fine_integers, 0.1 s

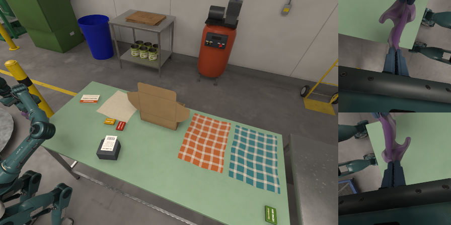R 434 -50 1036, 0 18 -98, 100 1 0, 2. L 432 51 1037, 1 -17 -99, -100 0 -1, 4. Base. Camera 50 -1097 1857, 64 22 -74, 35 -94 2
43398,-5014,103633,-21217,-21345,-1860,200,43207,5106,103650,21330,-21400,1870,351,0,0,0

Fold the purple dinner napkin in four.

43392,-5007,103640,-21219,-21343,-1863,417,43202,5110,103656,21327,-21404,1872,505,-382,2868,16
